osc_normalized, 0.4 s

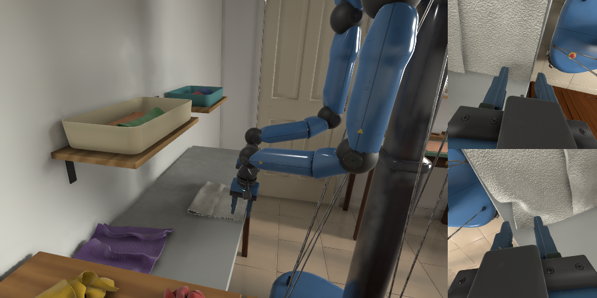R 401 -111 37, 12 4 -99, 97 -21 11, 37. L 386 82 32, 10 -5 -99, -99 -1 -10, 44. Base. Camera 280 887 577, 20 -92 -35, -97 -22 2

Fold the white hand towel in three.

[-0.018, -0.002, -0.021, -0.003, 0.038, -0.022, 0.21, -0.017, -0.006, -0.019, 0.004, 0.037, -0.001, 0.06, 0.000, 0.000, 0.000]
